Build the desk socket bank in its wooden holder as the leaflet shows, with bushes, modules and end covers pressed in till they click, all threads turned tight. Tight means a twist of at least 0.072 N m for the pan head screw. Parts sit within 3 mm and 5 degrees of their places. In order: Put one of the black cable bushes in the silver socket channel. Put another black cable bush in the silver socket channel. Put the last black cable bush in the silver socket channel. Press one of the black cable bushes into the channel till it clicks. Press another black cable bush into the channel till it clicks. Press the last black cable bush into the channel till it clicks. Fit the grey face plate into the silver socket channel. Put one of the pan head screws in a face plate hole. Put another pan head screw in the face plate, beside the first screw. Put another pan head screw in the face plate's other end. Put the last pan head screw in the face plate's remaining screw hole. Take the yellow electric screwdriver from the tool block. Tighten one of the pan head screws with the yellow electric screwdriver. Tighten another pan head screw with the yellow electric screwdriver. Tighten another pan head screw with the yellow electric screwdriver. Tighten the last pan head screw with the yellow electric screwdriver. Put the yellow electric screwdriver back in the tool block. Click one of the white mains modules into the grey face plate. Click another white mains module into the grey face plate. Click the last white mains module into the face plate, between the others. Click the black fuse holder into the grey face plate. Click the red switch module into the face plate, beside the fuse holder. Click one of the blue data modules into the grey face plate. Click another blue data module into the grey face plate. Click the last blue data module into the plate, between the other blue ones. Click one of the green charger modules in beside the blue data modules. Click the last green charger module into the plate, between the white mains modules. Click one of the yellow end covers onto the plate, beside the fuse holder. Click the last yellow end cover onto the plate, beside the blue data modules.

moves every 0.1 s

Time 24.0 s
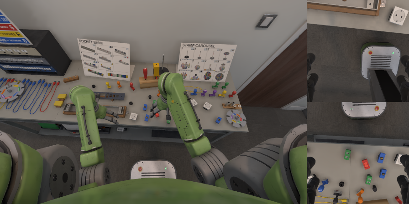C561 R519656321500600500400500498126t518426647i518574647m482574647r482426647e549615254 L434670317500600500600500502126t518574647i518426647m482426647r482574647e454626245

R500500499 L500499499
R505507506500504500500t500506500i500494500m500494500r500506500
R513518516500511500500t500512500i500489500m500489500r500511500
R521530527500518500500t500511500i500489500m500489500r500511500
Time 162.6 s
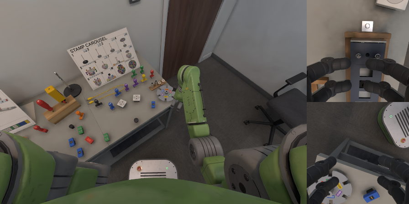C561 R541669343500600500448500415064t518460647i518540646m482540646r482460646e550624268 L346682257499600500558501419019t518517631i518483631m482484630r482517630e423624248

L501467499
L500474499
L501486499
hold
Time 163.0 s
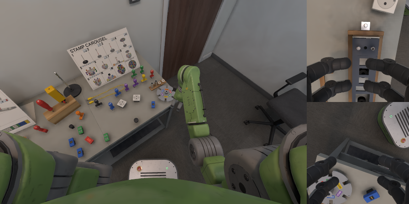C561 R541669343500600500448500415064t518460647i518540646m482540646r482460646e550624268 L346671257499600500558501419019t518517631i518483631m482484630r482517630e422620248

hold
hold
Lt500502502i500498502m500497502r500503502
Lt500513511i500486511m500486511r500514511
Lt500531517i500466518m500465518r500535518
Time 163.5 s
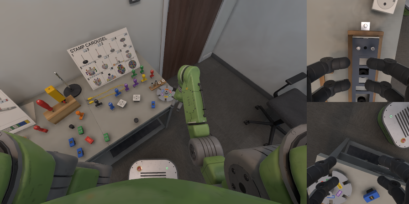C561 R541669343500600500448500415064t518460647i518540646m482540646r482460646e550624268 L346671257500600500558500419027t518522635i518479635m482479634r482521634e422620248

Lt500545513i500457514m500456514r500544514
Lt500538505i500463505m500462505r500538505
Lt500525498i500475498m500475498r500525498
hold
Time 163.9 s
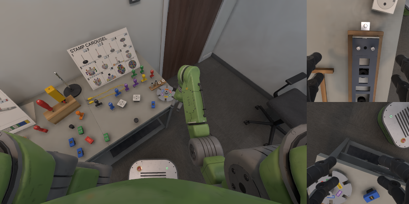C561 R541669343500600500448500415064t518460647i518540646m482540646r482460646e550624268 L346671257500600500558500419122t518570648i518432648m482431648r482569648e422620248

hold
hold
L503493517500499500500t500496500i500502500m500502500r500498500
L505486537500498500500t500487500i500507500m500508500r500492500
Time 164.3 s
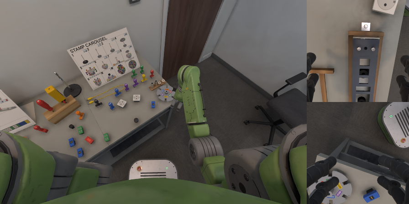C561 R541669343500600500448500415064t518460647i518540646m482540646r482460646e550624268 L346671260500600500559500419126t518573647i518427647m482427647r482573647e422620249

L508479553500497500500t500487500i500511500m500512500r500488500
L511476559500496500500t500490500i500511500m500511500r500489500
L516475562500496500500t500494500i500510500m500511500r500489500e499486521
Re500501500 L520475561500496500500t500496500i500510500m500511500r500489500e501486521
